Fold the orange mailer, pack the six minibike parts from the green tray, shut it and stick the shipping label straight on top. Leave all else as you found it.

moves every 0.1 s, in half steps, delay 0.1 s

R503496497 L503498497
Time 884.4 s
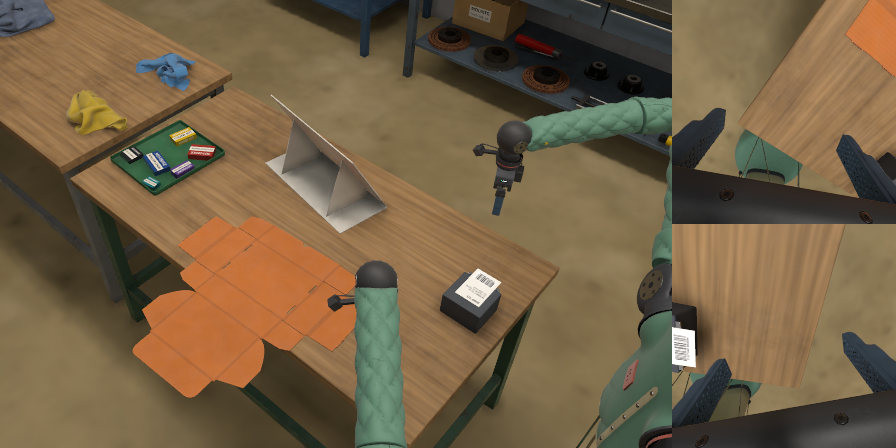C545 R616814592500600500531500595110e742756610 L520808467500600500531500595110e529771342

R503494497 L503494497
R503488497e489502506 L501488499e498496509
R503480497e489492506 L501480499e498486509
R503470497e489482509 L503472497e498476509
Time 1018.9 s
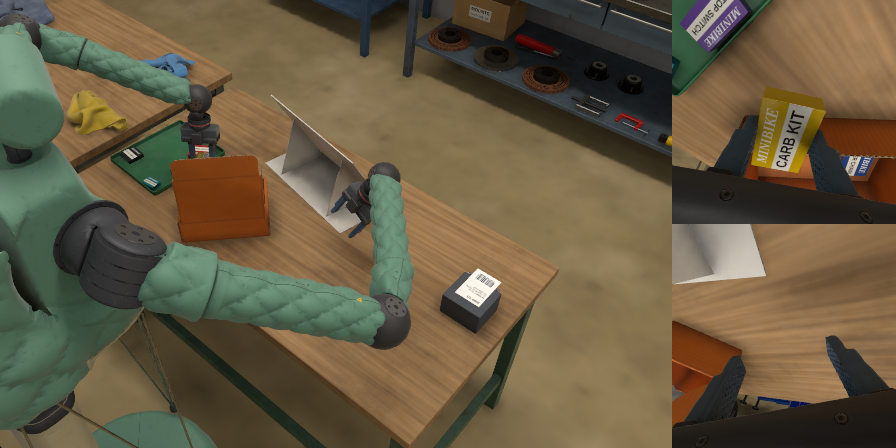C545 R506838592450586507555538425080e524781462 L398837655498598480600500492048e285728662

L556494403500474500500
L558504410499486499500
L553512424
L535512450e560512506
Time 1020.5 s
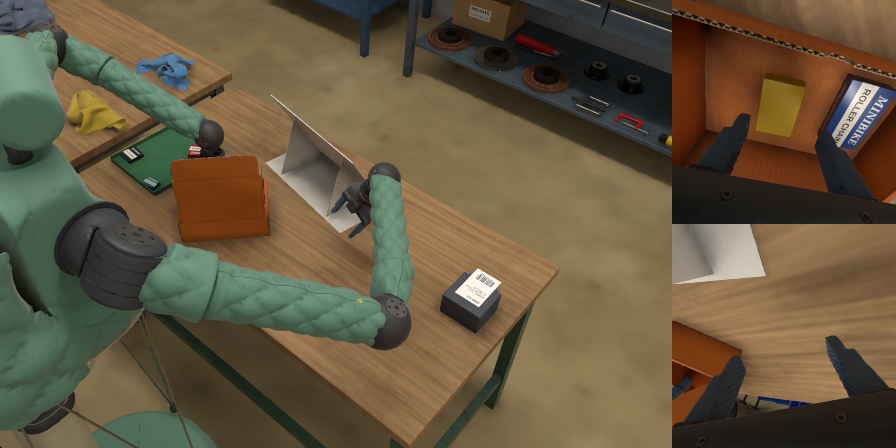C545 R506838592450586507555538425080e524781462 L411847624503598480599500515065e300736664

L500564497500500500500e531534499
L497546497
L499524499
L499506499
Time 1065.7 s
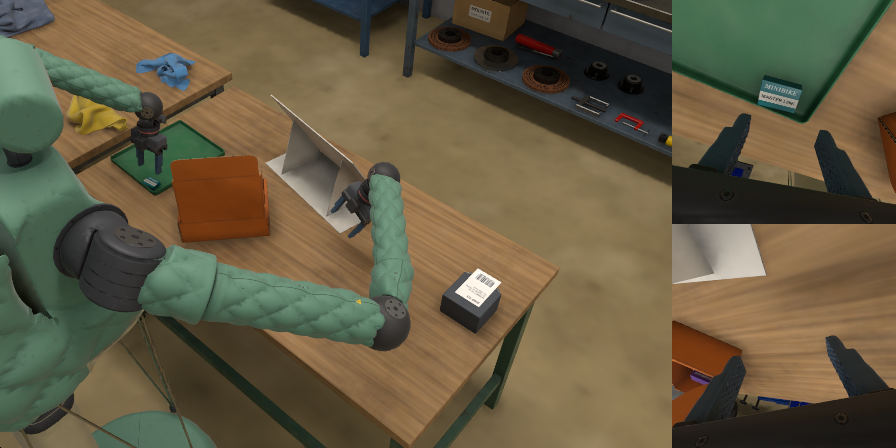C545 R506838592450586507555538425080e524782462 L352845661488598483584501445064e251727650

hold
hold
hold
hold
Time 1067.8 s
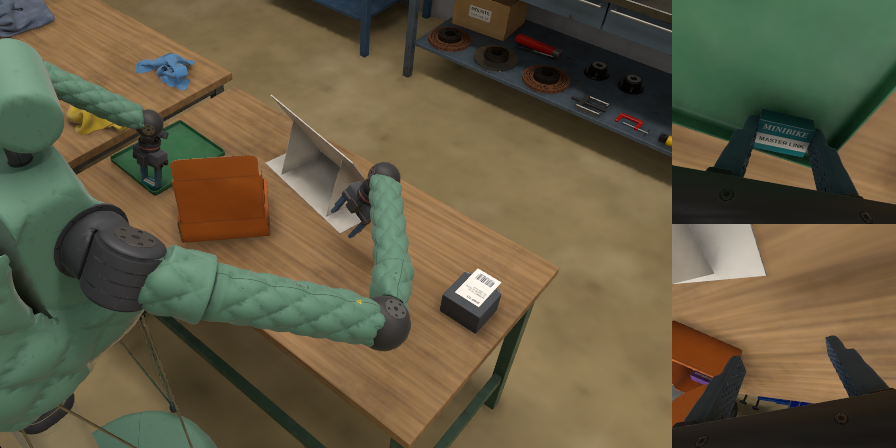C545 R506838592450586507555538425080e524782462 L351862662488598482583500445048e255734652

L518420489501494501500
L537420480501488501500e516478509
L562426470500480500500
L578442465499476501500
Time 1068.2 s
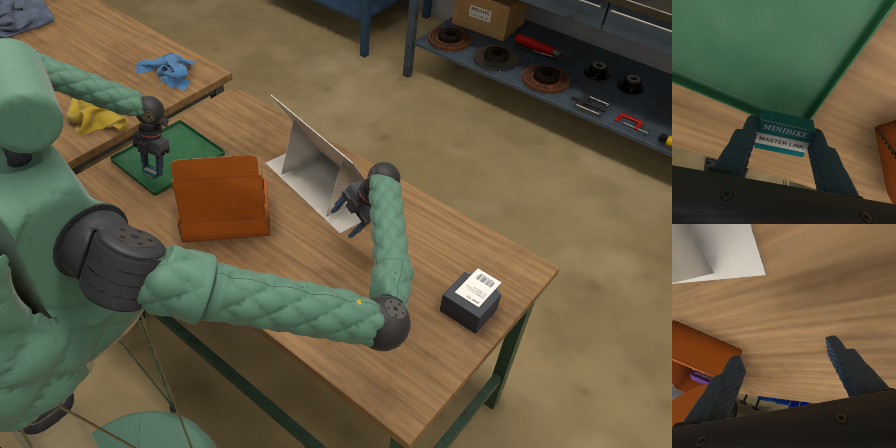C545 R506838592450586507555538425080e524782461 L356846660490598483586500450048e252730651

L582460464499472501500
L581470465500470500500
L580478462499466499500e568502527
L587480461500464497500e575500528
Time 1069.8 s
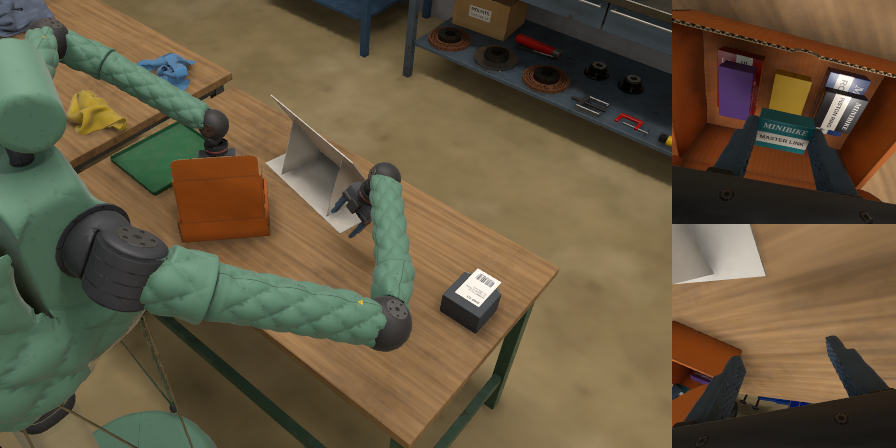C545 R506838592449586507555538425080e524782462 L415838627502598480599500511048e301732665

L498524496
L501552493
L501570490499502499500
L501570493e532542497
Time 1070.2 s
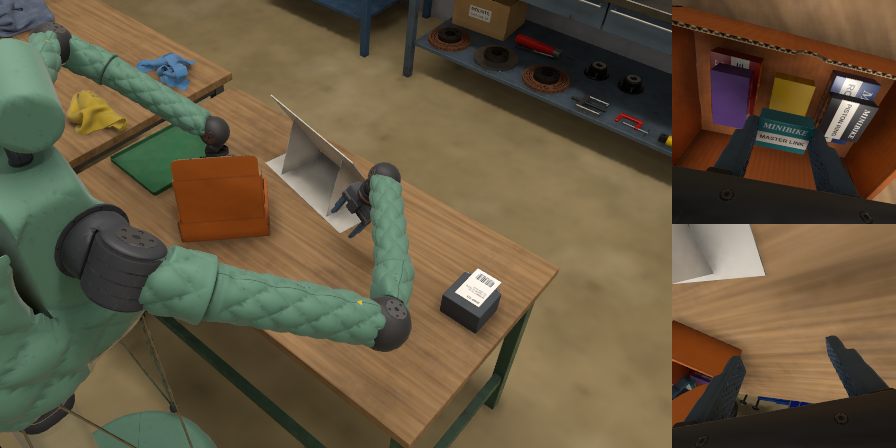C545 R506838592450586507555538425080e524782461 L415845627502598479599501510048e303735664

L500556494e528528499
L500534497
L499514499
hold
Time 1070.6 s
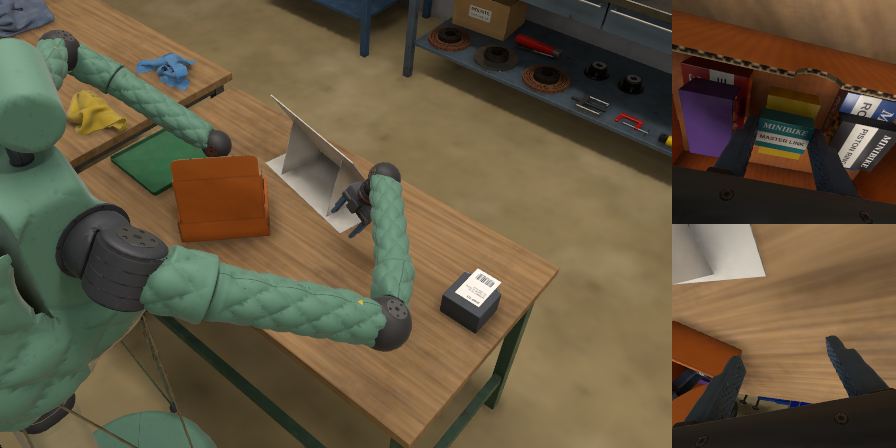C545 R506838592449586507555538425080e524782462 L415856626502598479600500510048e306741664

hold
hold
L499498499500500500510
L499498499500500500507
hold
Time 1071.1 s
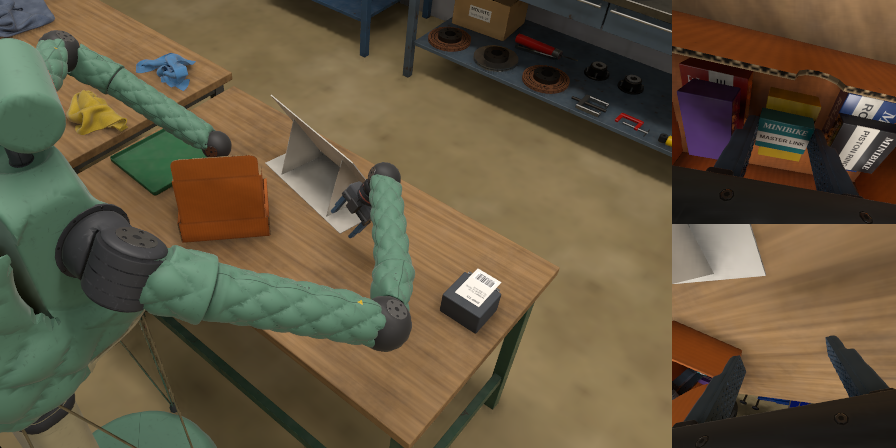C545 R506838592449586507555538425080e524782462 L415856626502598479600500510048e306741664

hold
L499492499
L499466501
L497434506
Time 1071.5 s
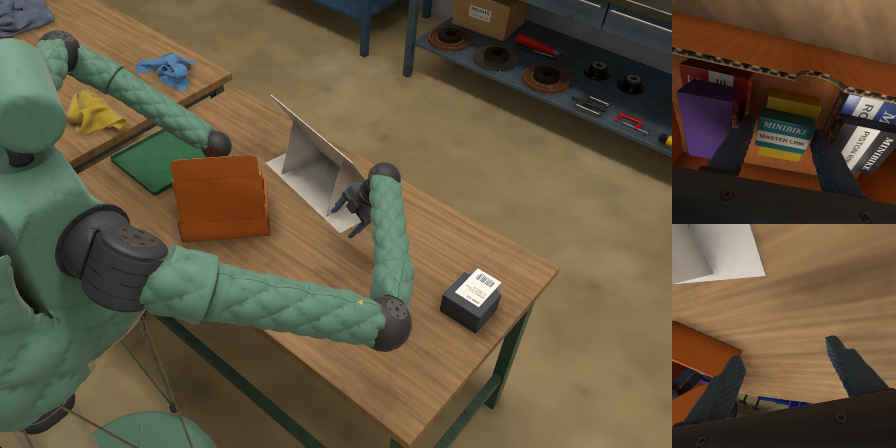C545 R506838592449586507555538425080e524782461 L415856626502598479600500510055e306741664

L494414513
L487412520e476458503
L466424540
L451440553500502500504
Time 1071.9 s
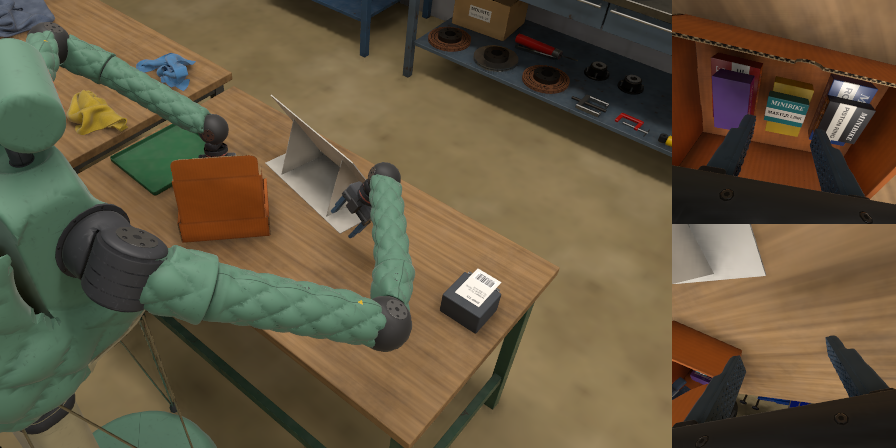C545 R506838592449586507555538425080e524782461 L414841629503598479600499510055e300733664

L458430537500510500500
Re495504517 L478408507501520499508e477462498
L496396478503526497500e499458501
L507392463504528498504e509458502
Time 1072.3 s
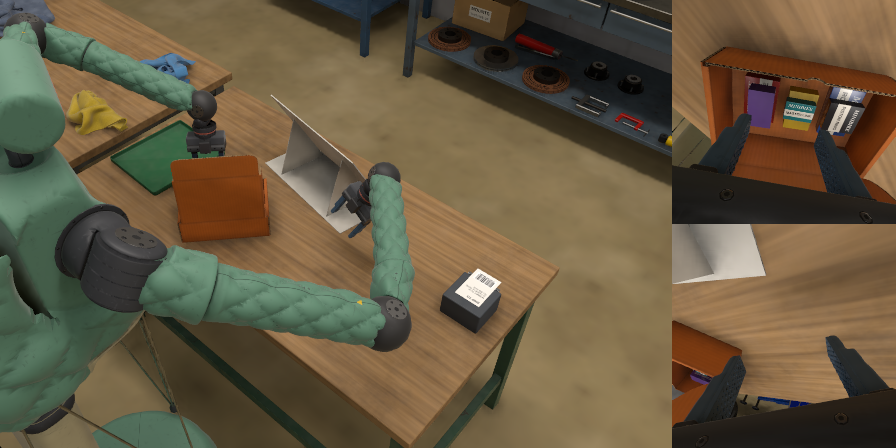C545 R506838592450586507555538425080e524782461 L406826636502598479600499503063e288726663

L511392458504528498500e517464502
L511394458503526497505e517460502
L511394458503526497500e520460502
L511392458503526497504e526456502
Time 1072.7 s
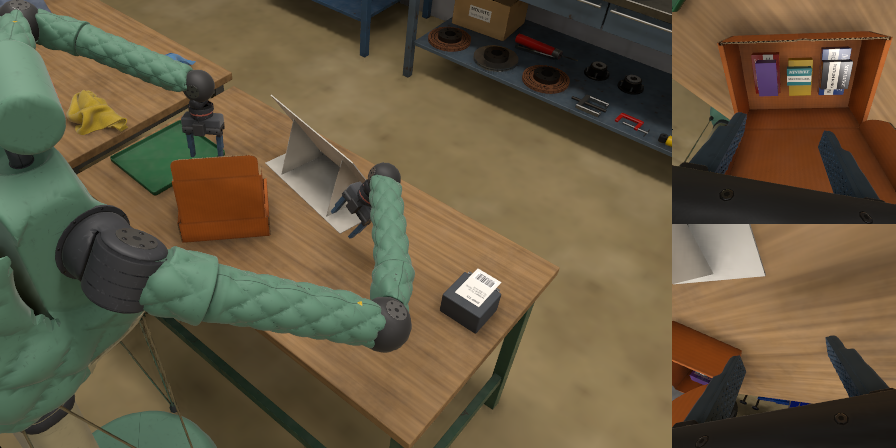C545 R506839592449586507555538425080e524783462 L408804629501598482598496483072e287717663

L509396460503528497500e523462502
L511394458503528497505e530460500
L513400453503528497500e531460501
L514412446503532497506e543464501
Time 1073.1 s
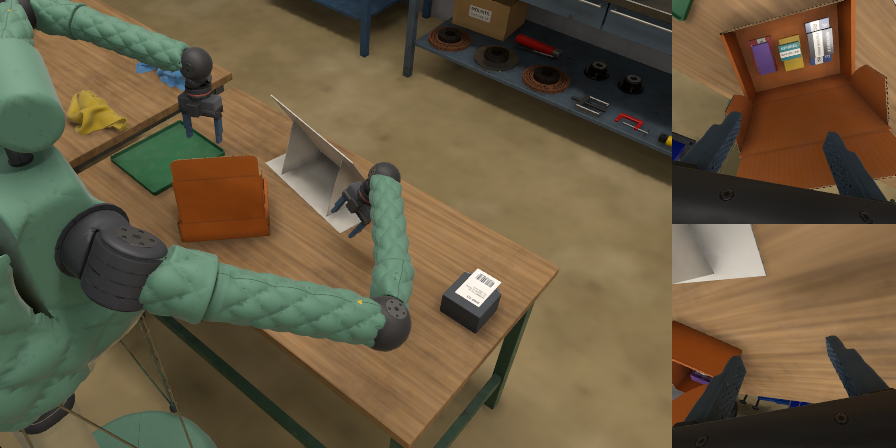C545 R506838592450586507555538425080e524782462 L410781621500599484593494463081e290707662

L517432443503536497500e548472503
L514460443503538497506e547482505
L513486447503536494500
L513498450503536494506
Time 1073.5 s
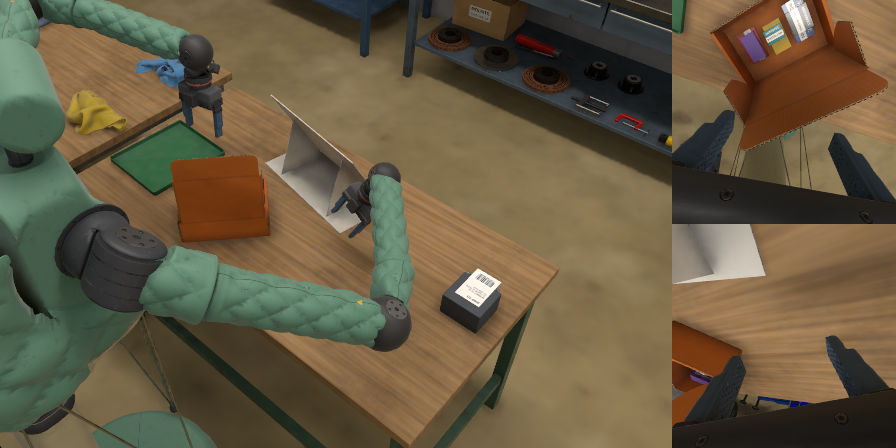C545 R506838592449586507555538425080e524782462 L414768609499599487581493441093e297700662

L513510447504538496500
L513520447504538496506
L513526444504538496500
L513526444504536496505e560510503
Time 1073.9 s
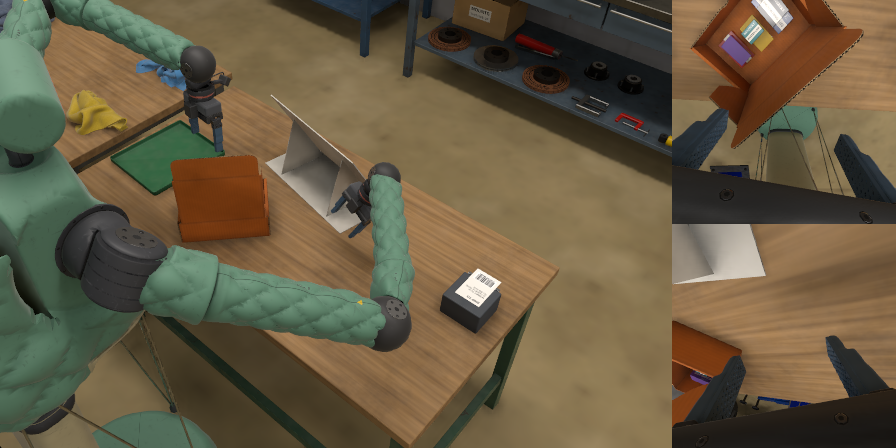C545 R506838592449586507555538425080e524782462 L416769600499599490564493424105e307700663

L513524447503534494500e557506500
L512522454503532494500e552510499
L506512470503520497500e533514503
L501504487501508499500e518512501
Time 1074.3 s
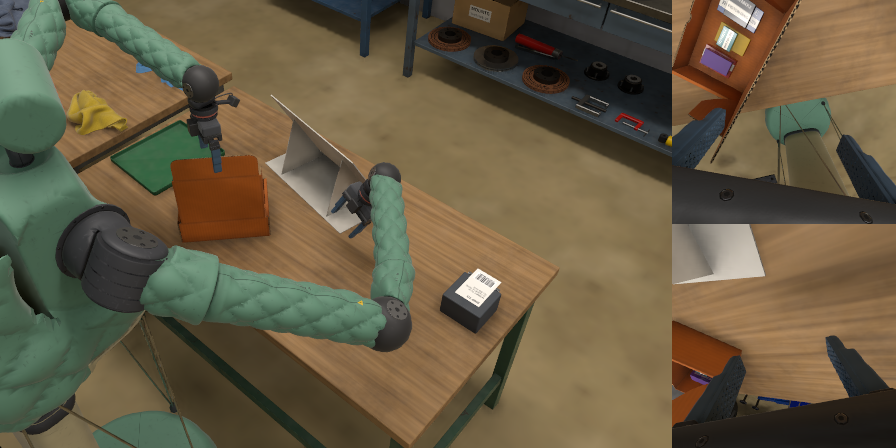C545 R506838592449586507555538425080e524782462 L420775588500600492539493408110e318701663

hold
hold
hold
L497496500
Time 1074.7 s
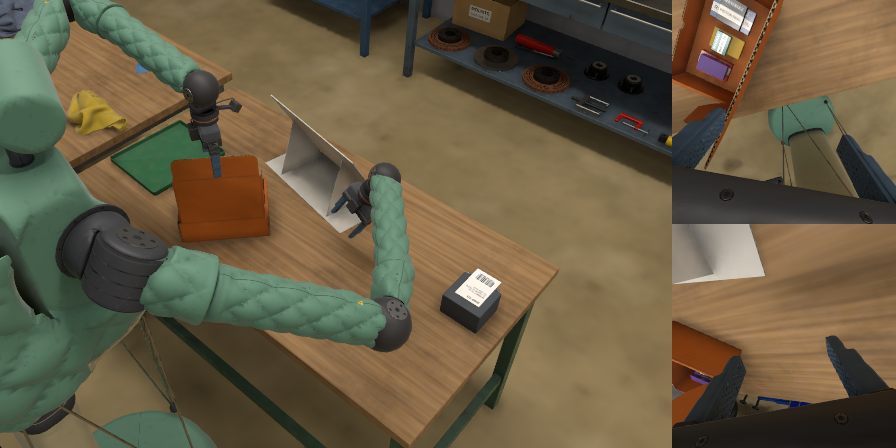C545 R506838592449586507555538425080e524782462 L420776587500600493536493407110e320702663

hold
L497496500
hold
L497498500
L497498500
hold
L497506497
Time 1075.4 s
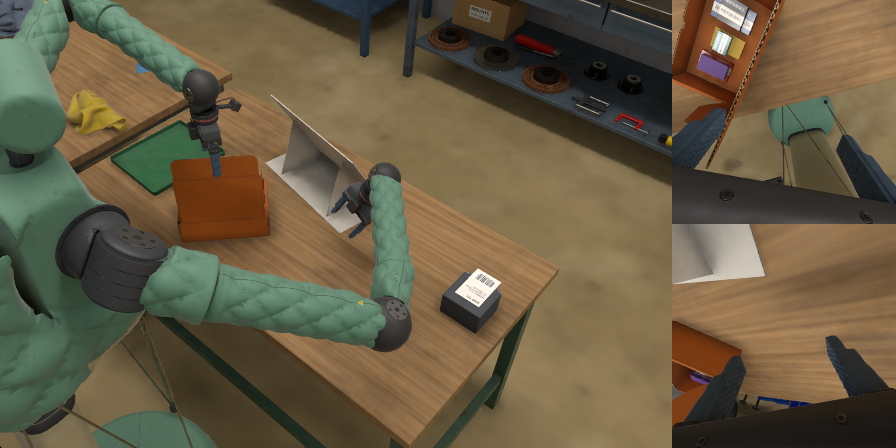C545 R506838592449586507555538425080e524782462 L420776587500600493536493407110e319702663

L497522494
L497530494
L497522497
L497514503
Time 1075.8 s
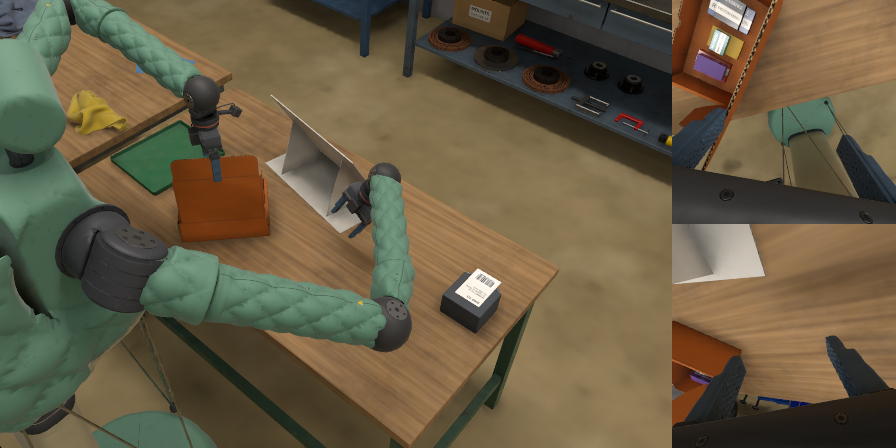C545 R506838592449586507555538425080e524782462 L420781587500600493536493407110e320704664

L496506513
L495504523
L494506527499498499500
L493506529
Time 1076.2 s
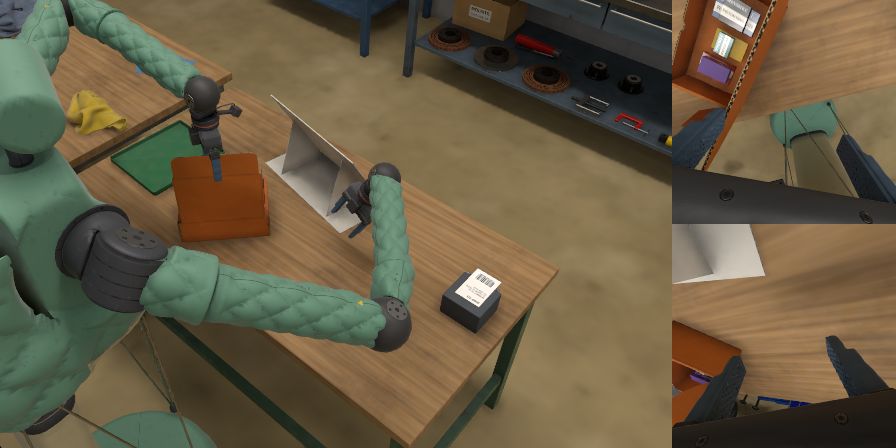C545 R506838592449586507555538425080e524782462 L420782590500600494536494407110e318705664

L493506529
L494508527
L494510530
L494512530e479514502
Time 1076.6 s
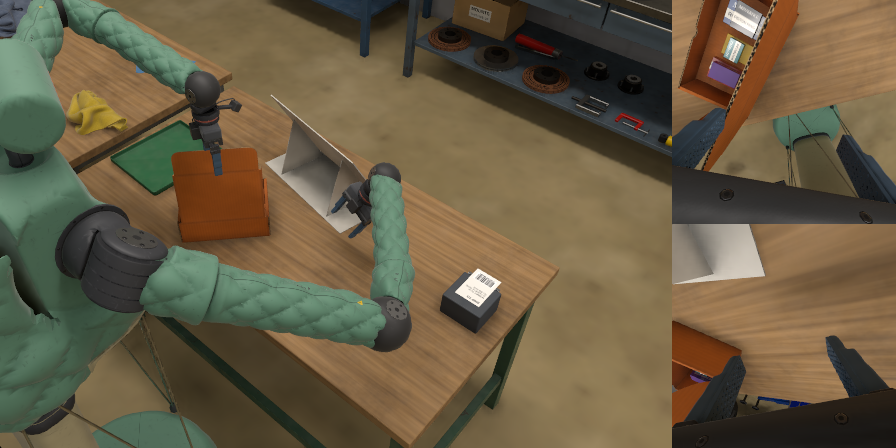C545 R506838592449586507555538425080e524782462 L419782596500600494537494407110e313706664

L494512530e480510501
L493514529
L493516529
L494520522
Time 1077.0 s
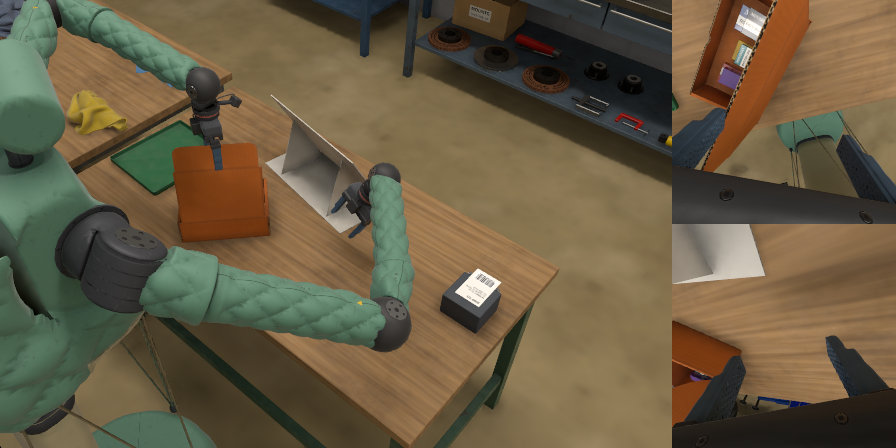C545 R506838592449586507555538425080e524782462 L419784602500600495537495407110e309707664

L496528507496500499500
L497530494
L498524490
hold
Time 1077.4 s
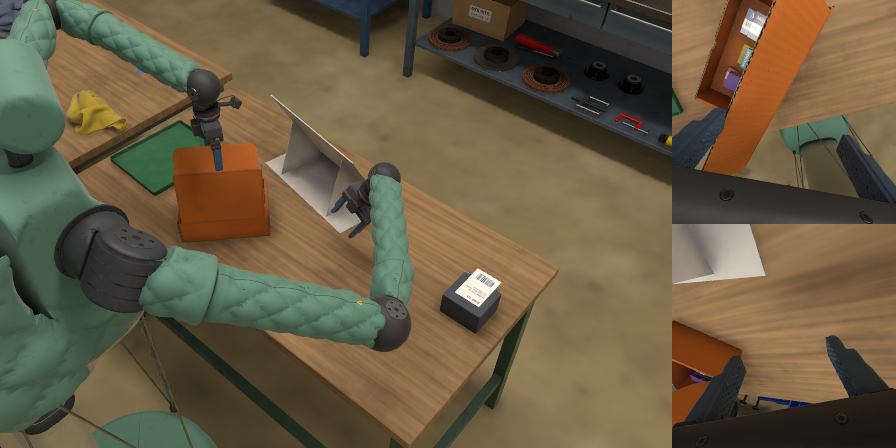C545 R506838592450586507555538425080e524782462 L418788606500600496536496407110e308708664

hold
hold
hold
L497526500
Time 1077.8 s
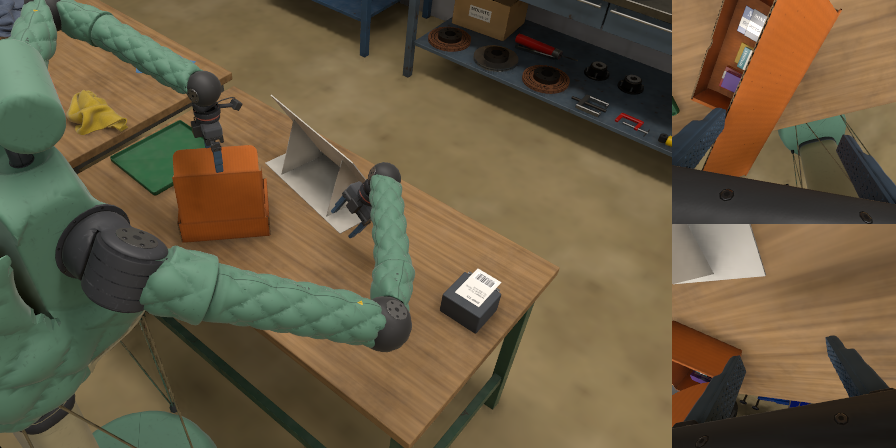C545 R506838592449586507555538425080e524782462 L418788605501600494536495407110e307709664

L497552506496500499496
L496564510
L495560514497500500469e503534503
L494550522e501524501
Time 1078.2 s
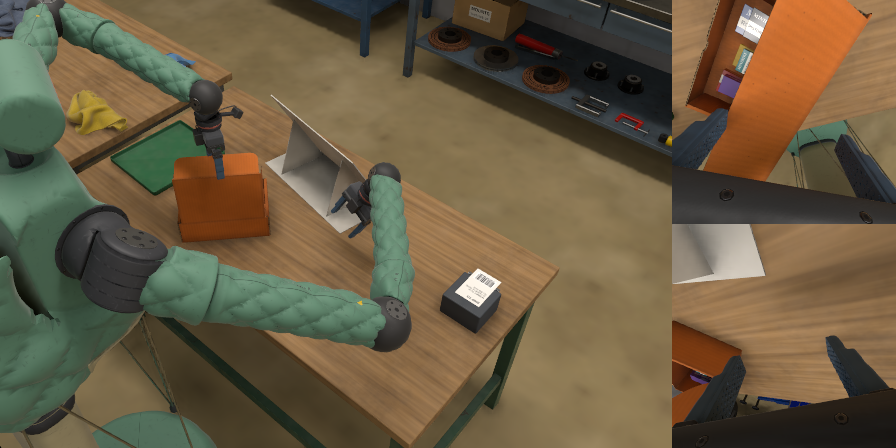C545 R506838592449586507555538425080e524782462 L418798607501600493536494407096e307714665

L494538530499498499484
L495534538
L493538540
L493538543
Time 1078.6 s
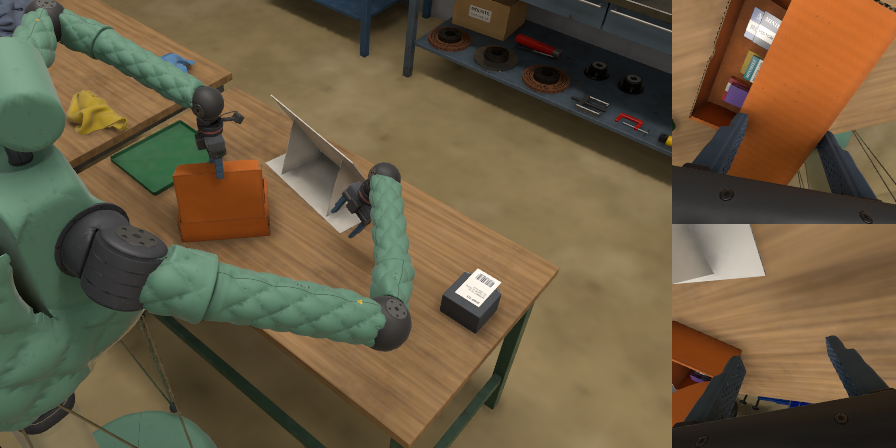C545 R506838592449586507555538425080e524782462 L417806615501600493537493407069e304718665

L492540541
L493544537
L494548533
L494552530500500500500e507520501
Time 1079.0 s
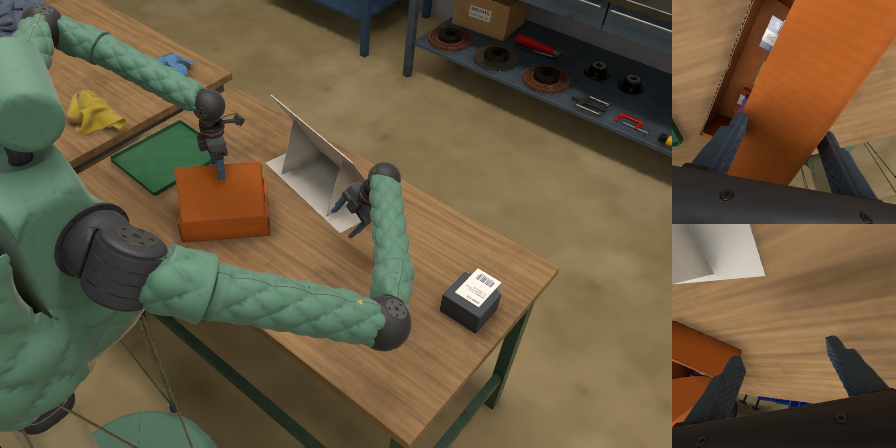C545 R506838592449586507555538425080e524782462 L416814622501600493537493407070e301722665

L494554527500500500506
L497552521496500499500
L496554516490500499500
L496544510487500499500
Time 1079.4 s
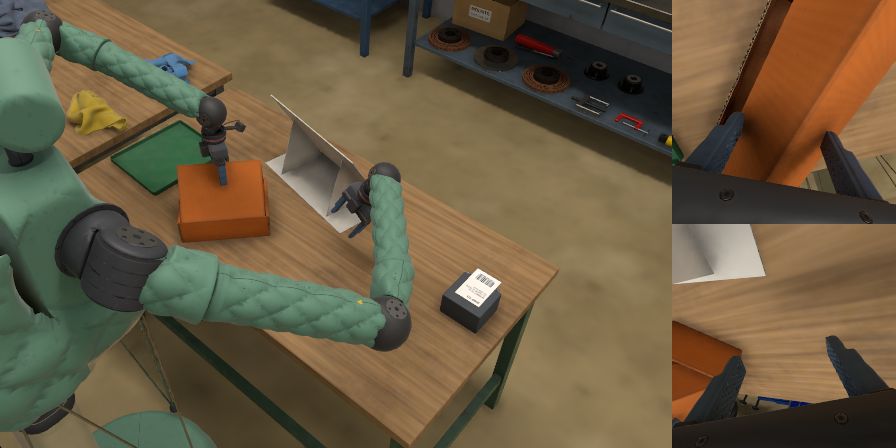C545 R506838592449586507555538425080e524782462 L415826629501600490536490407077e300726665

L497532506487500499500
L497526503486498498500
L497524503487498499500
L497524506489500501500
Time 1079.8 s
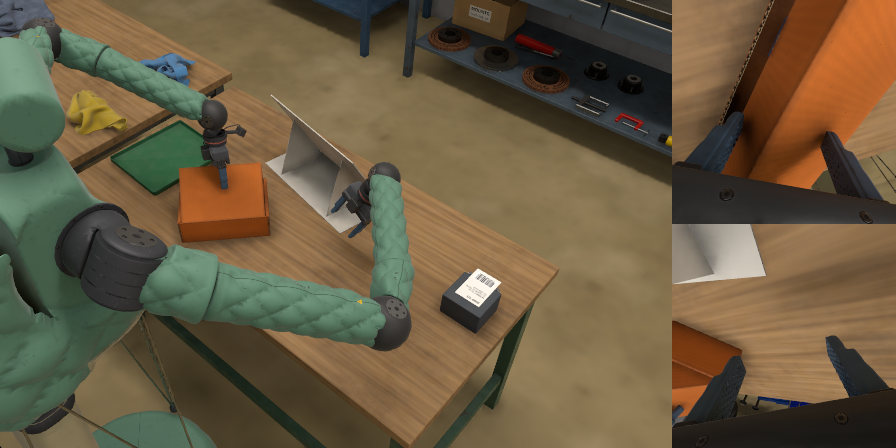C545 R506838592450586507555538425080e524782462 L415832631503598480536480409077e298732664

L498522509492500500500
L499514504
hold
hold
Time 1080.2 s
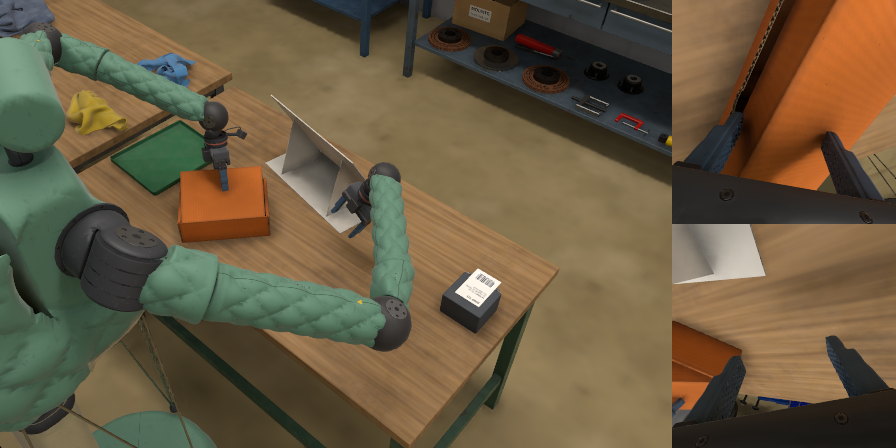C545 R506838592450586507555538425080e524782462 L415836633503597475536475410077e297735664

hold
L499486501501500501525e514496502
L497472503501500501533e511488502
L499458501504500501500e509482502
L500448500507500501500e509480502
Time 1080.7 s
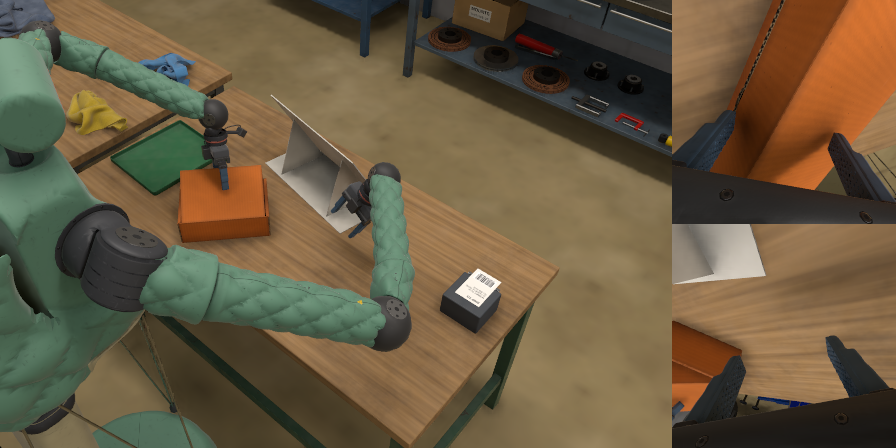C545 R506838592449586507555538425080e524782462 L415834634503597475536476410102e296733664

L500436500507500501500e506472503
L499434499509498502500e509468502
L500430497510500501500
L500428497511500502500
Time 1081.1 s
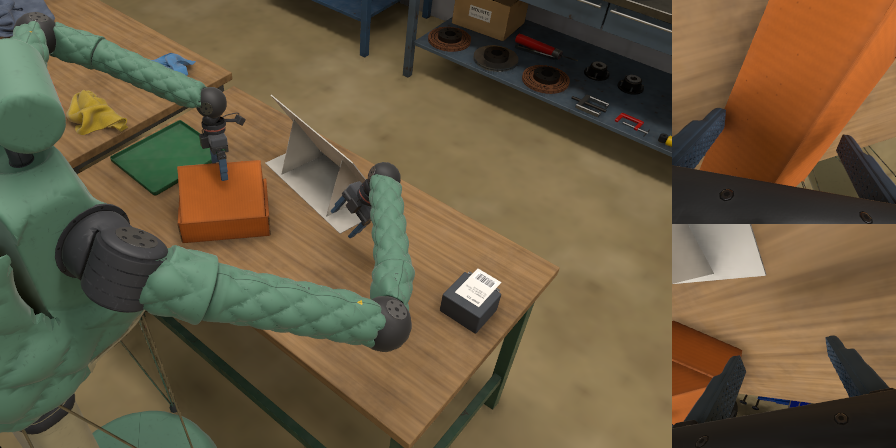C545 R506838592450586507555538425080e524782461 L415822634502598480536481409110e295727664

L499430499511500502500
L500430500510500501500
L500432500510500501500e507468501
L499440499510500501500e510470501
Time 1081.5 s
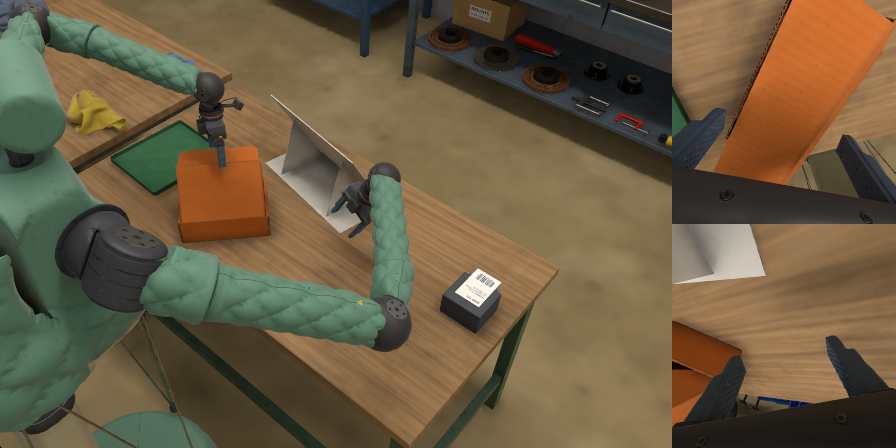C545 R506838592449586507555538425080e524782462 L415808634501599489537489408110e294720664

L500462497
L498488496
hold
hold
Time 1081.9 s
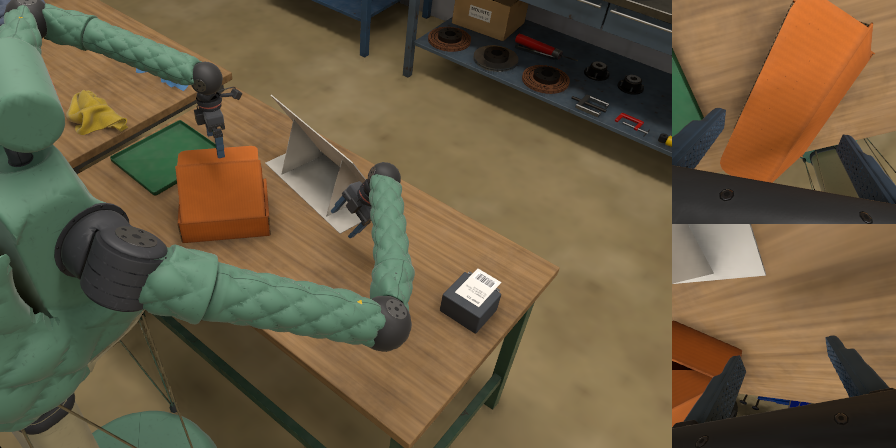C545 R506838592450586507555538425080e524782462 L415800634501600493537493407110e293715664

hold
hold
L500496494
hold
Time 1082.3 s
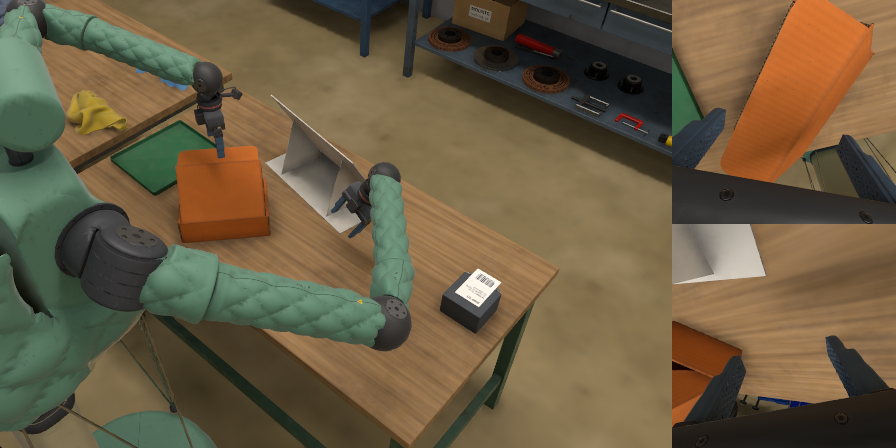C545 R506838592450586507555538425080e524782462 L415800634501600493537493407110e293715664

hold
hold
L500518500500500500496
L500536503
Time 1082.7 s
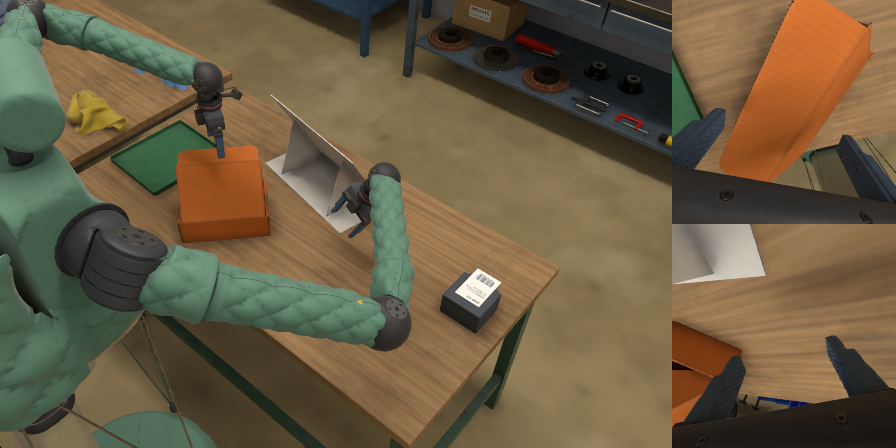C545 R506838592450586507555538425080e524782462 L415800634501600493537493407110e294715664

L499544501501498501500
L499542499501498501490
L498536496
L500532494501500499506e516514504
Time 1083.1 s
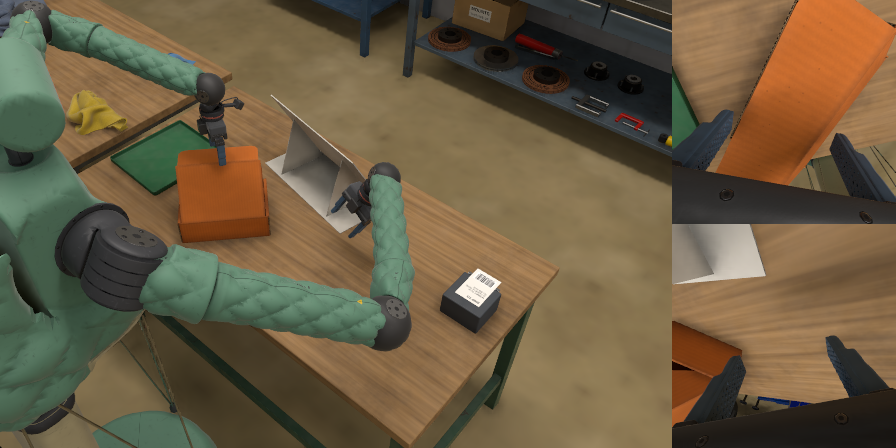C545 R506838592449586507555538425080e524782462 L415810634500600493537494407096e295719664

L500532494e523512502
L500534492499500499510
L500540492493500499500
L500538492486500498500
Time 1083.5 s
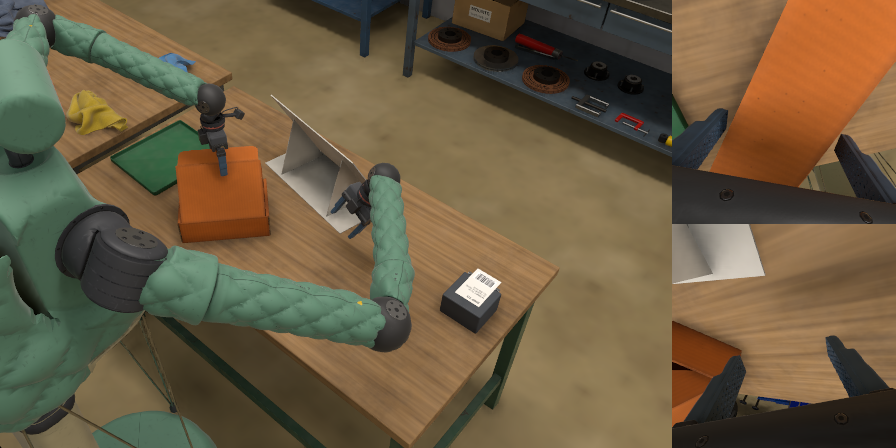C545 R506838592449586507555538425080e524783461 L415817633501600492537492407106e297722664

L499542486483500498500
L499542483483500498490
L499536480492500500490
L499524480504498504490
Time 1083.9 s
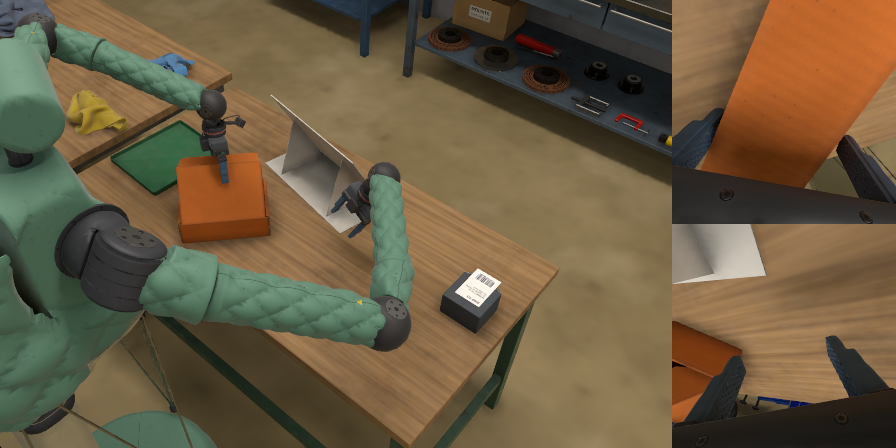C545 R506838592450586507555538425080e524782462 L415825631503598479536479409109e296728664

L501512484522498506490
L499508489531498507490e553484505
L499522499524496509490
L497544506510496509500
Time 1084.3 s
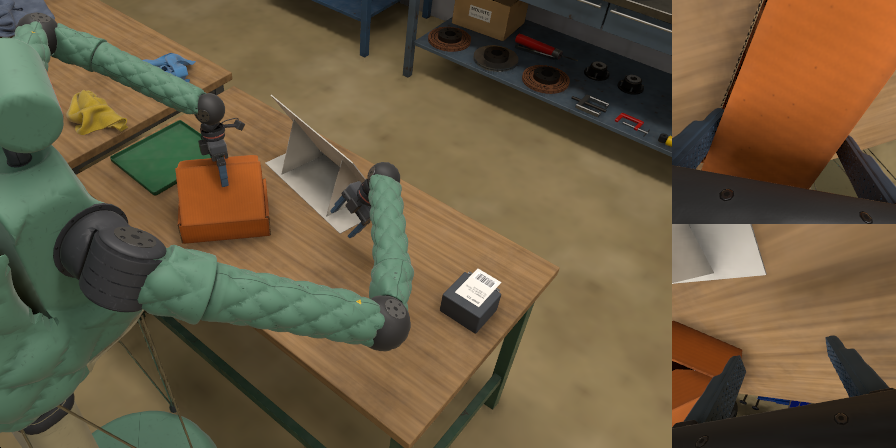C545 R506838592450586507555538425080e524782462 L416824628505599484535483408107e297728664

L495554512505496510500
L496550513505496510500
L496546513506494511500
L495544512508494512500
